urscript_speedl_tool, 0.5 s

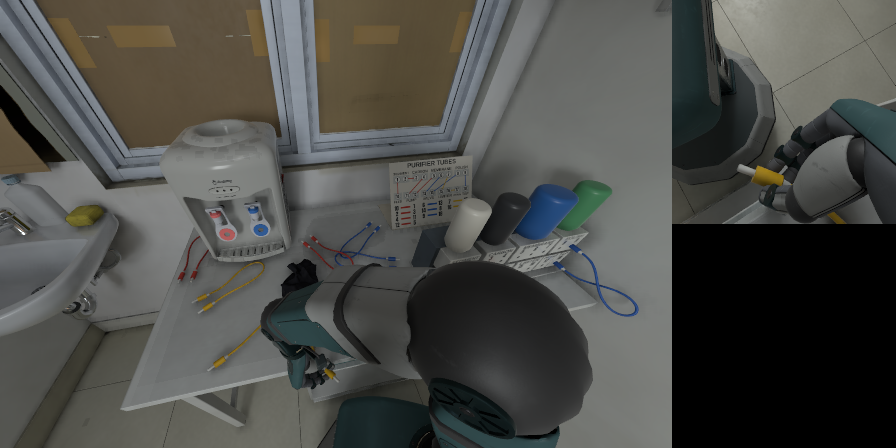R -23 638 173, 67 72 20, -57 67 -48, 10, tips 15 34 124, 22 59 125, 4 58 125. Base. Camera 1397, 0 66 75, 100 0 0

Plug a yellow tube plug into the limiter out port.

speedl(in_tool([0.014, -0.033, -0.038, 0.00, 0.00, 0.00]), a=5)
rq_move(255)
set_thumb([0.000, 0.012, -0.005])
set_index([-0.001, -0.007, -0.003])
set_middle([0.000, -0.005, -0.002])
set_base([0.000, 0.000, 0.000])
